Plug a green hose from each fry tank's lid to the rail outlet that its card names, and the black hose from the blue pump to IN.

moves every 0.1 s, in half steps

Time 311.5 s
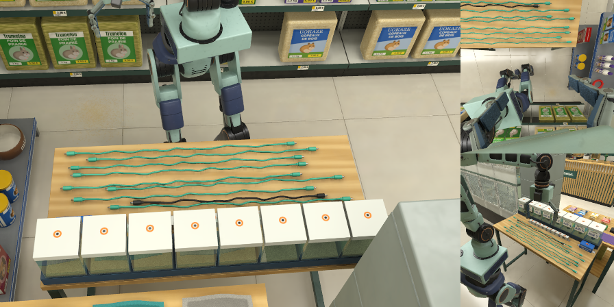C556 R440771536500600500406500466138e484697612

hold
hold
Re484504510
Re472506516
Re470508516
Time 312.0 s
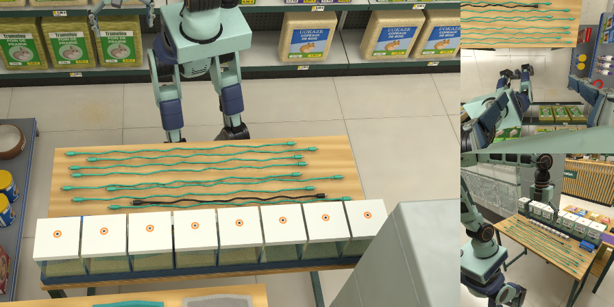C556 R440771536500600500406500466138e481698613

Re476506512
hold
hold
hold
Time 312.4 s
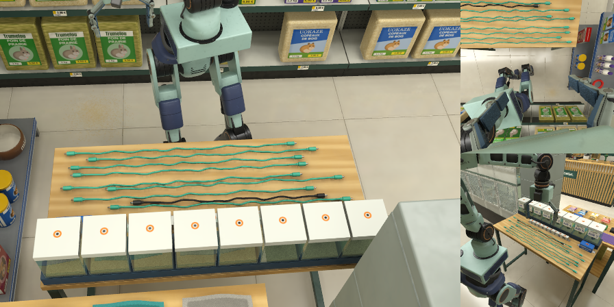C556 R440771536500600500406500466138e478699615

B500500496
B501499484
B502499466
B503498450
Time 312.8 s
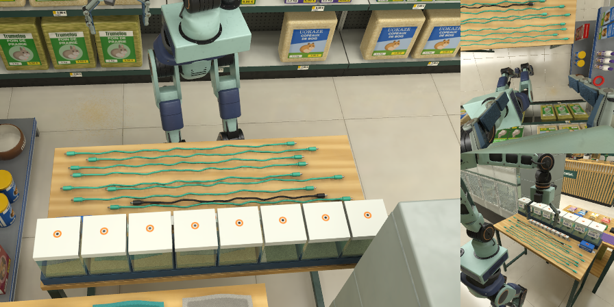C556 R435771539500600500404500472138e478699615

B504498441
B504498439
B503498447
B502498460
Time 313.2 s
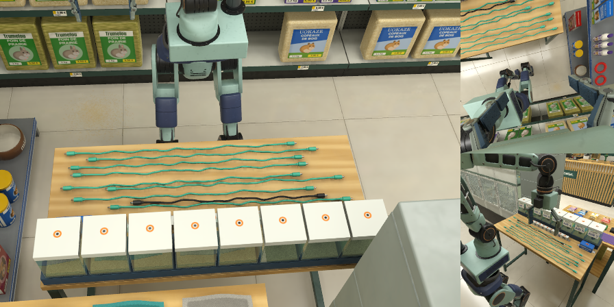C556 R424771548500600500401500489138e480699615

B502499477
hold
hold
hold
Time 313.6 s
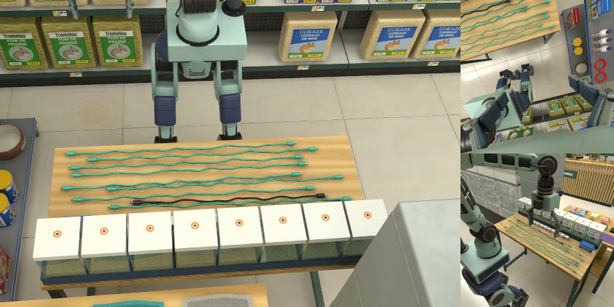C556 R423771549500600500400500492138e481699615

hold
hold
R504512486503494503495
R508524471506486507483
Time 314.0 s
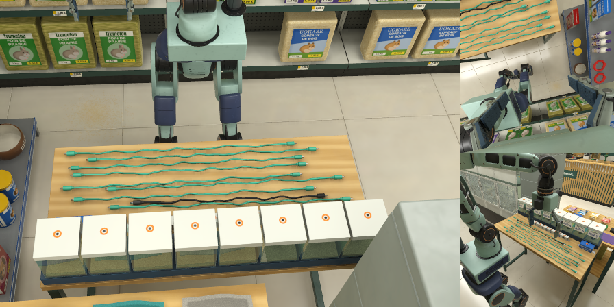C556 R424772547499600502401499488133e481698614

R513540451509478510500
R517552437510472512482
R518558432510468514500
R520560430511466516481
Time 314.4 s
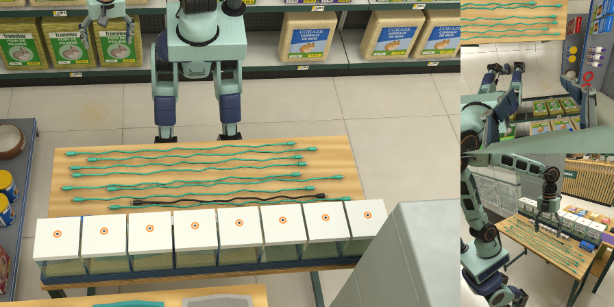C556 R427784534488599508406492467108e482696601

R520558430511468516500
R519558428511468516481
R519558428511466516500
R520560430510466514482
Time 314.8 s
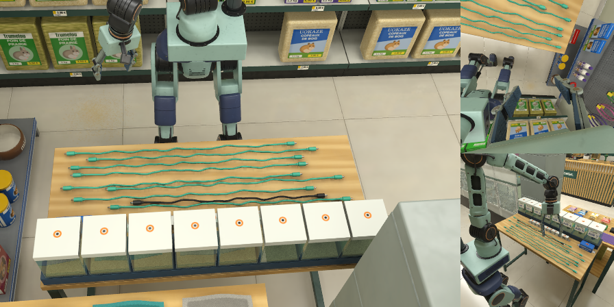C556 R431797518474596513419486443084e488696582

R520558430510468514500
R519558428510468514481
R519558428511466516500
R519558428511466516482
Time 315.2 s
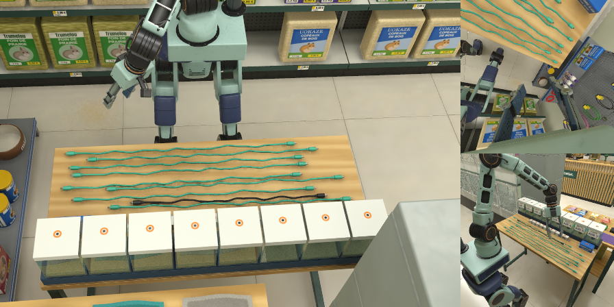C556 R435809502460591514437484424060e496701563

R519560428510466514500
R517558429510468514482
R519558428510466514500e544548427
R520560426511466516485
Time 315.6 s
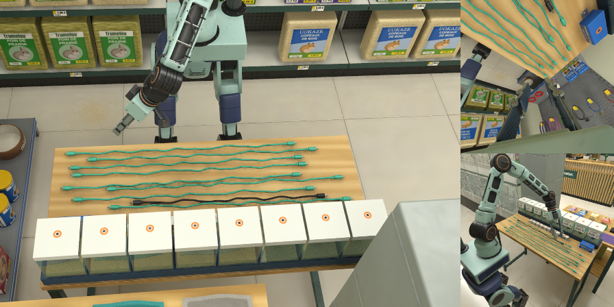C556 R439822486448585511460487410036e505710545

R522562423511466516500
R519564422510466514492
R521570419510466514500
R523570419510468514500
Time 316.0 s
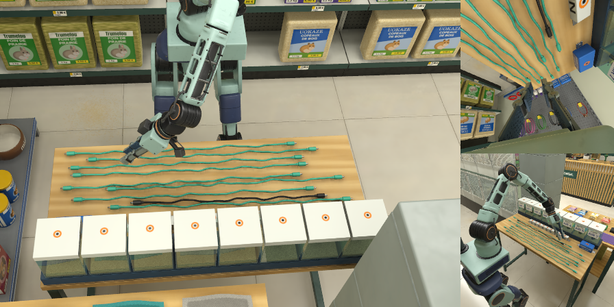C556 R444837469437578504484492402024e513724530

R523570419508470512500
R521570421508472512500
R516560431507476510500
R515548444506480507500
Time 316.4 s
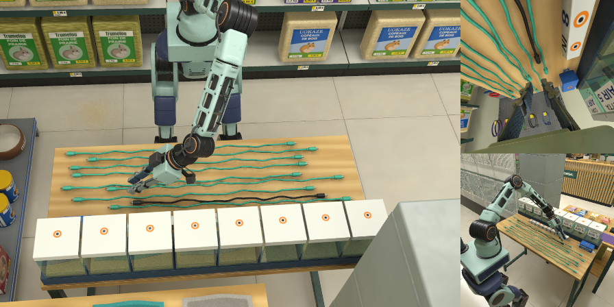C556 R448851453431572497503499400024e519742519

R508530462502486506500
R504518478501490504500
R504506491
R501502496
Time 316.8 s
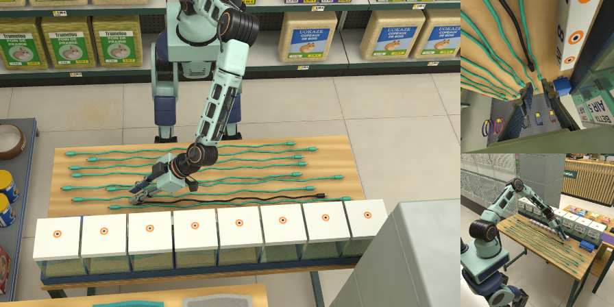C556 R449855449429571494509501400024e520748516

hold
hold
hold
E507509
E526532
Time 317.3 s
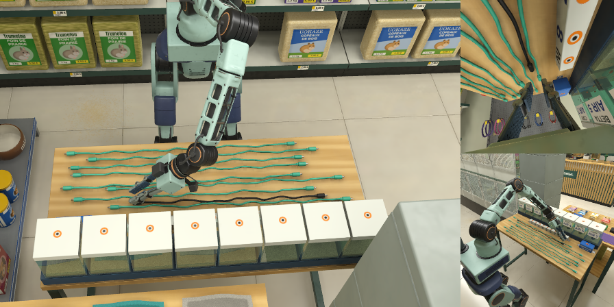C556 R449855449430571493509500400024e520748516

E550563
E569586
E572590
E558572
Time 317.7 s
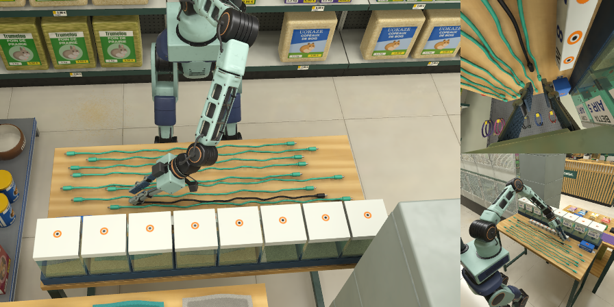C556 R449855449430571493509500400024e520748516

hold
hold
hold
hold
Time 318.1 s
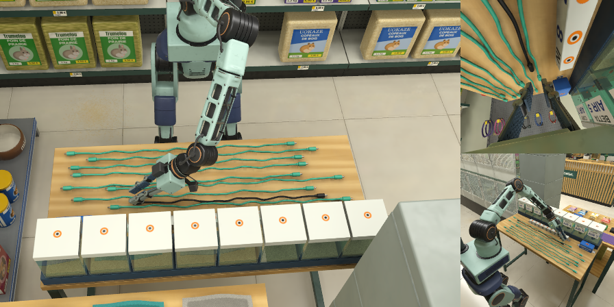C556 R449855449430571493509500400024e520748516

hold
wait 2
R486508497
R471516493
R457526490500502500500
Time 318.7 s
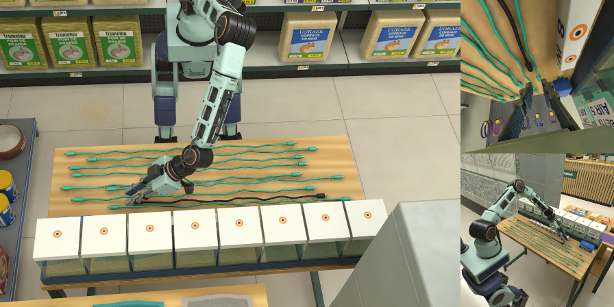C556 R446856448430571494509500400024e518749515

R449530489
R451534489
R459534490
R476530494498500500500
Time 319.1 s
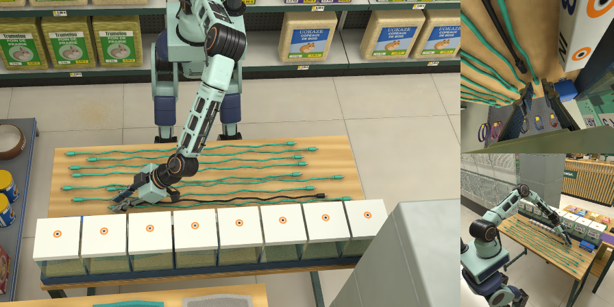C556 R435864445429571495508500400024e512756510

R492524499
R498518500
R500518500500500500500
R500520500
